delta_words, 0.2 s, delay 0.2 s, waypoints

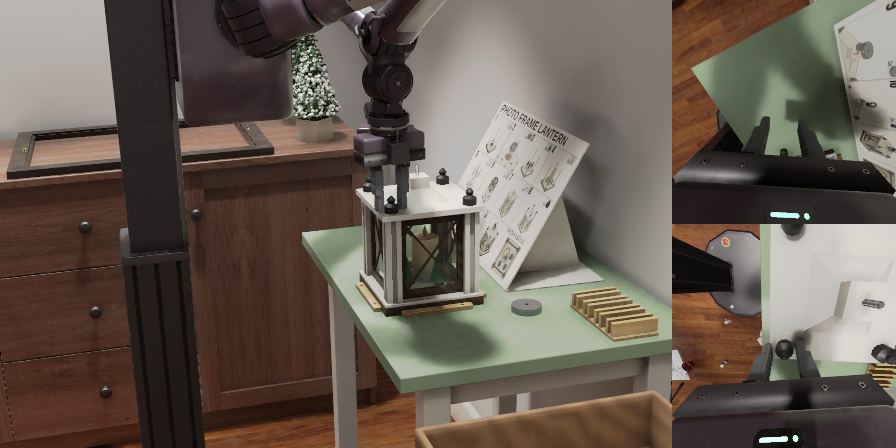R 74 483 1583, 0 100 0, 93 0 37, 31. L 83 549 1935, 0 100 0, 97 0 -26, 38. Base. Camera 682, -1 31 95, 100 4 0

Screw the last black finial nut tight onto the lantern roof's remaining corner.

R right 0 cw 1 close 18 L near 1 B500500500
